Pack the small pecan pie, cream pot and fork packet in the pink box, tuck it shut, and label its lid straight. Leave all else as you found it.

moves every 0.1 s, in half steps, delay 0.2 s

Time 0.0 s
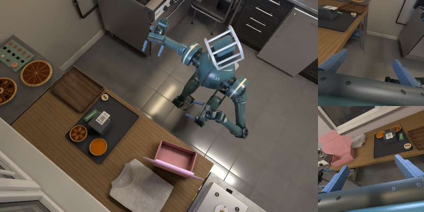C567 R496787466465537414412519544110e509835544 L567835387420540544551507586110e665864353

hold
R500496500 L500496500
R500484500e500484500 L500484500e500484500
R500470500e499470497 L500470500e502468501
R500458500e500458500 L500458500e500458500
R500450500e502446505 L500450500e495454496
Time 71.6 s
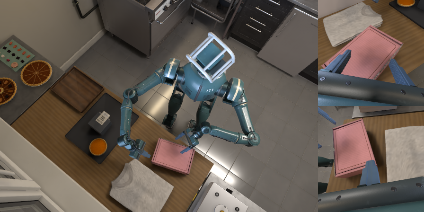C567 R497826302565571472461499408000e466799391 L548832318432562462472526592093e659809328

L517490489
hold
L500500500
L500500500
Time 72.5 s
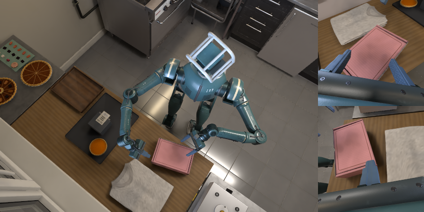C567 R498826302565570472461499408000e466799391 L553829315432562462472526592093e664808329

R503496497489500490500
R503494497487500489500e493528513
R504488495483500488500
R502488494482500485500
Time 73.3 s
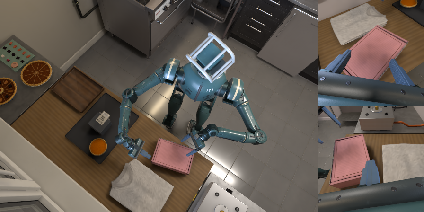C567 R498821300576548456459484410000e463810397 L553829315432562462472526592093e664808329

R470464502468512482500e489540536
R458462504467516484500e490542539
R446460508465518485500e490538541
R436456513462520487500e490536545
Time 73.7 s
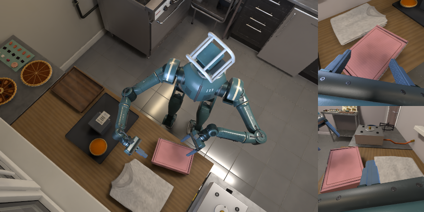C567 R491814300576527441449469420000e461818404 L553829315432562462472526592093e664808329

R425452520462524489500e491536550 Le502492501
R415448529463528491500e494536553
R406446537463532495500e494532557
R400446547464534500500e493526561
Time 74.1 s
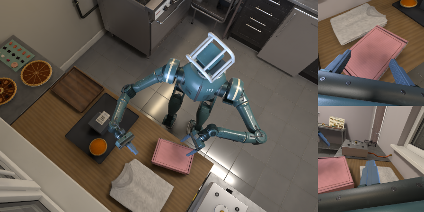C567 R475804304565502424433454441000e459826415 L553829315432562462472526592093e664807329

R399448558464536504500e494524564
R399454568467536509500e497522567
R407464577472534513500
R418480581478528520500
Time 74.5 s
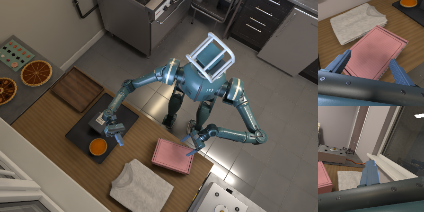C567 R453793317544482412424441475000e458831429 L553829315432562462472526592093e664807329

R435498581484524526500
R451514578491518533500
R465526575496512535500e508502562
R476532572499506538500e506494561
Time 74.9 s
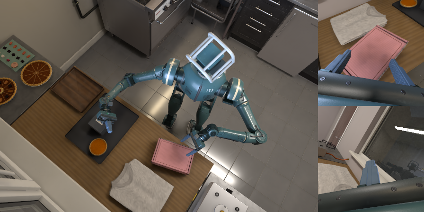C567 R438791335531477408434425497000e459834444 L553829315432562462472526592093e664807329

R486534569503504539500e506492560
R491532567503500539500e506490555
R497530563503498539500e505484551
R498526559504498537500e508482549
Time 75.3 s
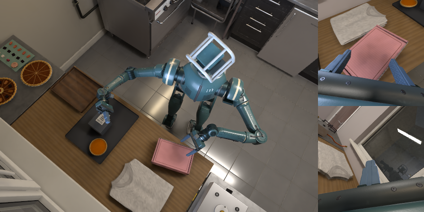C567 R434798350532487406458409499000e460832457 L553829315432562462472526592093e664807329

R498524552505500534500e509482546
R496524547505502527500e510484544
R493526542503504520500e511486542
R489528538504506514500e515490541
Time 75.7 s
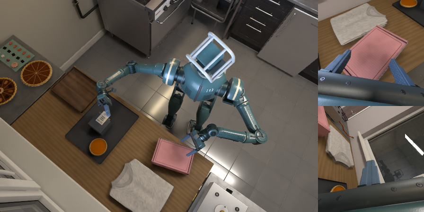C567 R434803361533498406482402496000e462828467 L553829315432562462472526592093e664807329

R483528536506510508500e518492540
R478528537505514504500e519492541
R477528536504518501500e521492542
R474526537504518499500e522490540
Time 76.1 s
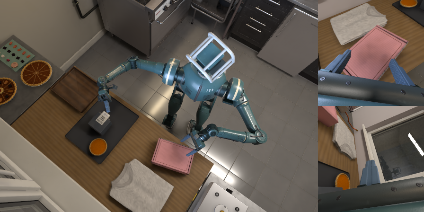C567 R430809370526503404489401494000e466826476 L553829315432562462472526592093e664807329

R472524537506518500500e521488537
R472520537506518500500e521488535
R475518536506518500500e520486533
R477514534506518502500e520484533
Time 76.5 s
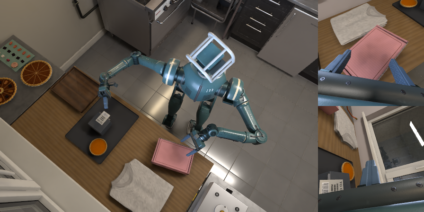C567 R425814378513507401489401492000e470824484 L553829315432562462472526592093e664807329

R480512533506516502500e519482530
R483508530506512502500e515482524
R484506526504512501500e512484519
R486506522504510501500e511486517
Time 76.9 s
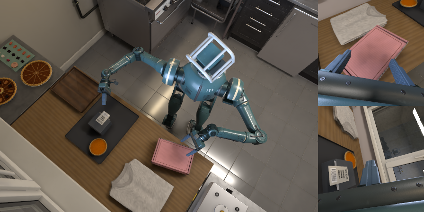C567 R420816385501511401489401489000e474820490 L553829315432562462472526592093e664807329

R488504521503508503500e513486517
R490502518503508503500
R493500514504506501500
R494502511504504501500
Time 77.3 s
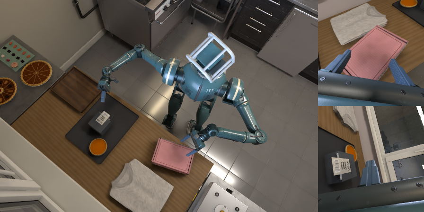C567 R417817389494514401490401487000e477817494 L553829315432562462472526592093e664807329

hold
R499500502500502500500
R499500502
hold
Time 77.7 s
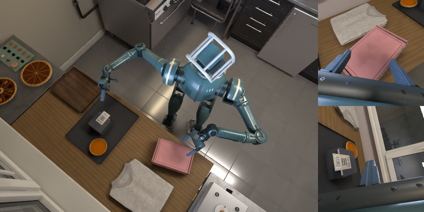C567 R417817391491515402490402486000e477817495 L553829315432562462472526592093e664807329

hold
hold
R511486506500506500526
R521480514500512500500e530506523
R520508520500502500500e525538507
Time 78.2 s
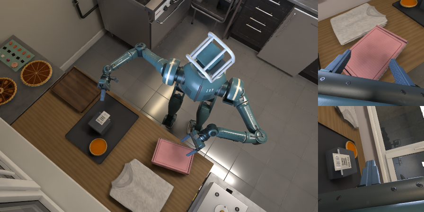C567 R417817391491515402490402486000e478816496 L553829315432562462472526592093e664807329

R509548516500488500500e512566483
R490578499500488500500e500576464
R481586481e496578452
R484584479e501568456
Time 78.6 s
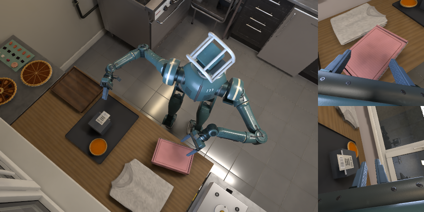C567 R420822394492515402490402486026e482828494 L553829315432562462472526592093e664807329

R492576487
R498562495
R500546500
R500524500
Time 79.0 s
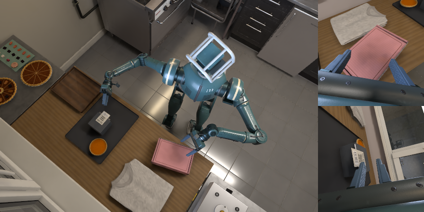C567 R417839391493515401490402486026e483839487 L553829315432562462472526592093e664807329

R500508500
hold
hold
hold
hold
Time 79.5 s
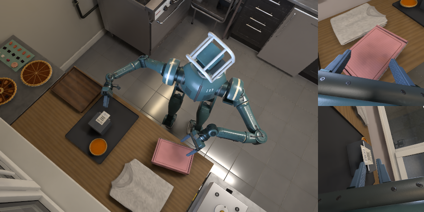C567 R417844391492515401490402486026e484841486 L553829315432562462472526592093e664807329

R499498502
hold
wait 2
R500514487
R499526474
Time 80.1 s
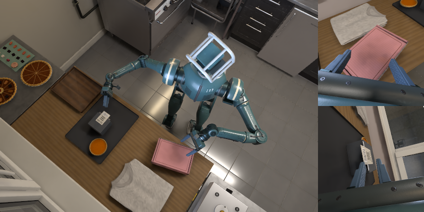C567 R417844391492515401490402486026e484841486 L553829315432562462472526592093e664807329

R498526465
R498518465
R497512467
R498508470500500500474
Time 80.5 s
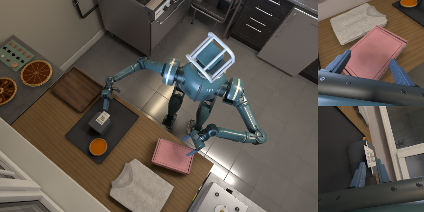C567 R416849385492515401490402486026e482843482 L553829315432562462472526592093e664807329

R498504480
hold
R501500498
hold
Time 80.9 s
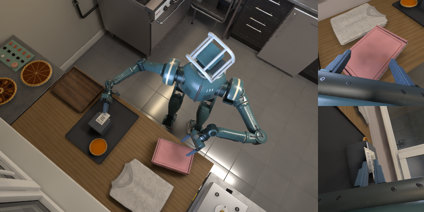C567 R416850380492515401490402486005e480843480 L553829315432562462472526592093e664807329

hold
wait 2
R500486500
R500470500
R500460500
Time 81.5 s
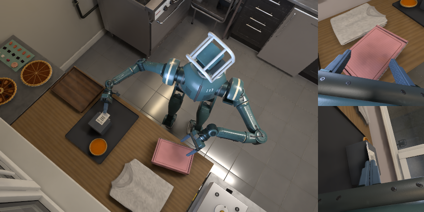C567 R416850380492515401490402486000e480843480 L553829315432562462472526592093e664807329

R500456500
R500444500e485468514
R500438500
R500444500
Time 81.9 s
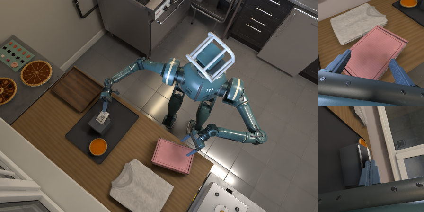C567 R416840380492515401490402486000e477838482 L553829315432562462472526592093e664807329

R498460499
R498478499
hold
hold
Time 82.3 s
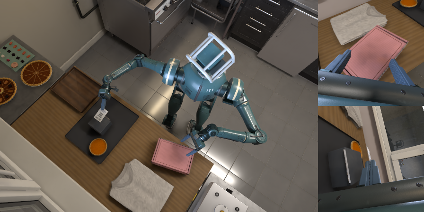C567 R416830380492515401490402486000e475834484 L553829315432562462472526592093e664807329

hold
hold
hold
R500502500
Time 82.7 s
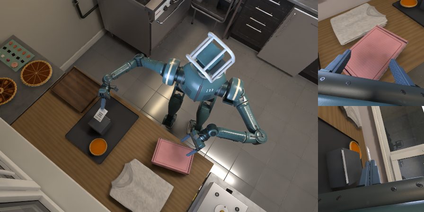C567 R416830380493515401490402486000e475834484 L553829315432562462472526592093e664807329

hold
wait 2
B500501500
B501504498
B502507496
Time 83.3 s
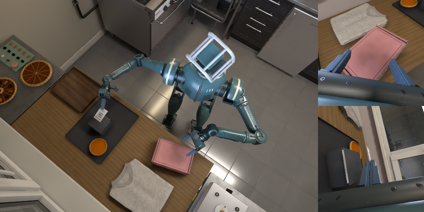C567 R416830380492515401490402486000e475834484 L553829315432562462472526592093e664807329

B503511494
B503516492
B504520490
B505523489
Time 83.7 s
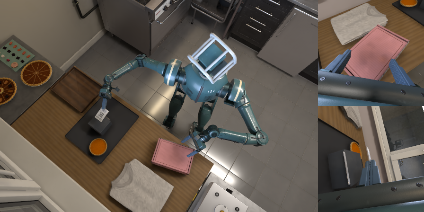C567 R419830380491515402490402486000e480834483 L555829313431562463474526593093e667807325

B506526487
B507528485
B507531484
B508533483
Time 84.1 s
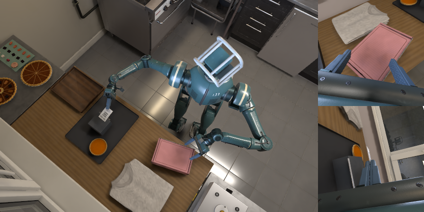C567 R427830381487515402489402486000e492834481 L560829308430562466477526594093e672807316

B508535482
B509537482
B509538481
B509538481
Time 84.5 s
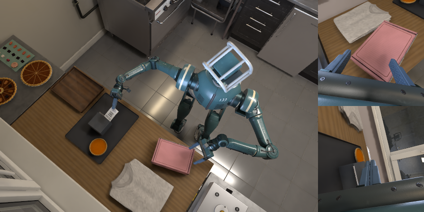C567 R437830381482515403489402487000e508834477 L566829301428562469483526595093e679807303

B509538481
B509538481
B509538481
B509536481
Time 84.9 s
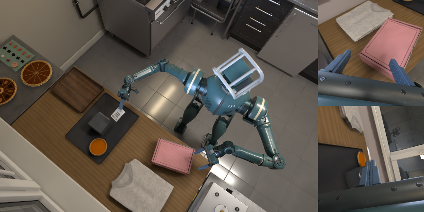C567 R449830380476515404488402488000e525834472 L573829293426562474488526596093e685807289

B508535482
B507533483
B507531485
B507528486
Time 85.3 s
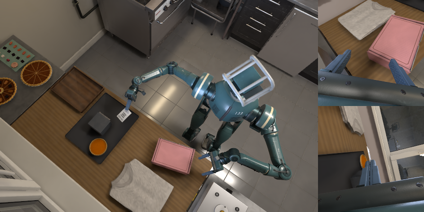C567 R459830379471515405487402488000e540834467 L579829285425562478493526596093e691807275

B506525487
B505521489
B504518491
B503515493
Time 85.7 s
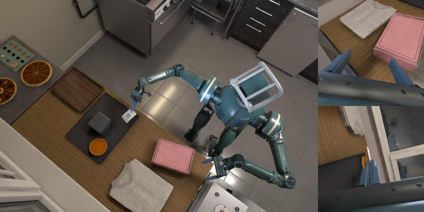C567 R467830378467515407487402489000e551834463 L583829280424562481497526596093e694807265

B502511494
B502507496
hold
hold
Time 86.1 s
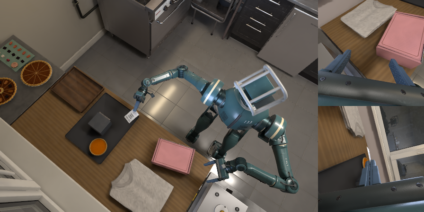C567 R471830378466515407487402489000e556834461 L584829277424562482499526596093e695807260

hold
hold
hold
R519500488500496500500 L483504511504496499460
R539500474500492500500 L464508523509494499460
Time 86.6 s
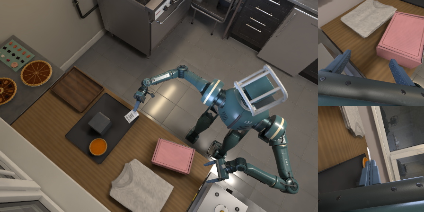C567 R470830378466515407487402489000e556834461 L584829277424562482499526596093e695807260

R562502458500486500500 L443514535513490498460
R578500449500482500500 L430518541517486495460
R586500443500480500500e514500509 L421520548518484496460
R587500442500480500500e510496508 L421518550518484496460
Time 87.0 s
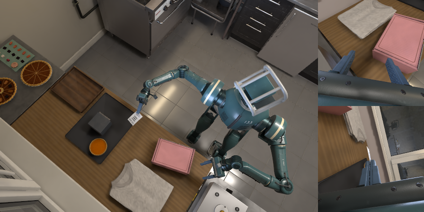C567 R480830371473515405488402488000e559835462 L575831282426565483493519598066e680809260

R588500442500480500500e505498504 L423518549518486496460
R588498442500480500500e501498503 L429516545518486498460
R588500442498480499500e496496501 L445514536513490498466
R589500440498480499500e491494497 L462508525509492499500
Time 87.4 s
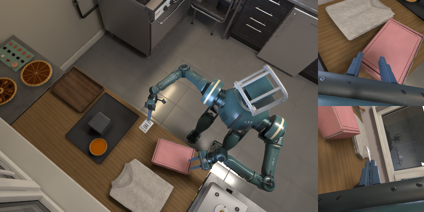C567 R499830358487515402489402486000e561834463 L558835293430569484483506598030e659812266

R586500437500480500500e477490492 L481504512
R579498433500480500500e462482487
R573500426500480500500
R566500422500480500500
